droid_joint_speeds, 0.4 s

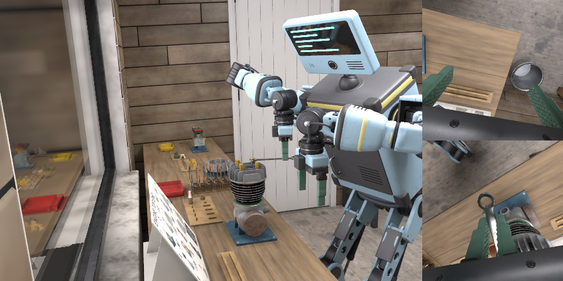R joints 149 28 -106 126 114 -75 129, 346 -86 281, -1 -1 -100, 61 79 -2, 12. L joints 121 43 -83 102 95 -98 40, 506 206 264, 0 -1 -100, 34 94 -1, 110. Torso joints 403. Base. Camera 1253 959 672, -48 -84 -23, -86 51 -6

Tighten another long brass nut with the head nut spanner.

[0.03, -0.29, -0.14, -0.44, 0.10, 0.07, 0.76, 1.00, 0.00, 0.00, 0.00, -0.01, 0.00, 0.00, 0.00, 0.00, -0.001, 0.000, 0.000, 0.000]
